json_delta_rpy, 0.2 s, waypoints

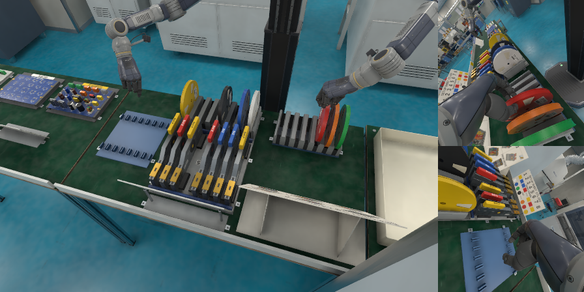R 445 -498 1012, 13 -13 -98, 71 71 0, 16, tips 15 25 124, 15 68 125, 6 43 74, -10 40 66, -21 39 59. L 332 243 1008, 0 0 -100, -1 100 0, 9, tips 15 -34 124, 24 -58 125, 6 -59 125, -10 -40 61, -21 -40 55. Base. Camera 1101 116 1716, -55 -23 -80, -31 95 -7

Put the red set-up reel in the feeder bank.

{"right": {"position": {"x": -0.3, "y": -0.2, "z": 0.0}, "rotation": {"roll": 0.0, "pitch": -0.1, "yaw": 0.0}, "thumb": {"thumb_x": 0.1, "thumb_y": -0.2, "thumb_z": 0.0}, "index": {"index_x": -0.1, "index_y": -1.1, "index_z": -0.1}, "middle": {"middle_x": -0.1, "middle_y": 0.2, "middle_z": 0.3}, "ring": {"ring_x": -0.1, "ring_y": -0.1, "ring_z": -0.8}, "little": {"little_x": -0.1, "little_y": 0.2, "little_z": -0.1}}, "left": {"position": {"x": 0.2, "y": -3.6, "z": 44.0}, "rotation": {"roll": 0.1, "pitch": 0.0, "yaw": 0.0}, "grip": 0.00, "thumb": {"thumb_x": 0.9, "thumb_y": -12.0, "thumb_z": -4.2}, "index": {"index_x": -1.2, "index_y": 6.8, "index_z": -2.2}, "middle": {"middle_x": 0.4, "middle_y": 4.9, "middle_z": -2.6}, "ring": {"ring_x": 0.0, "ring_y": -0.1, "ring_z": -2.2}, "little": {"little_x": 0.1, "little_y": 0.0, "little_z": -1.7}}, "base": {"forward": -0.1, "left": 0.0, "turn_left": 0.0}}
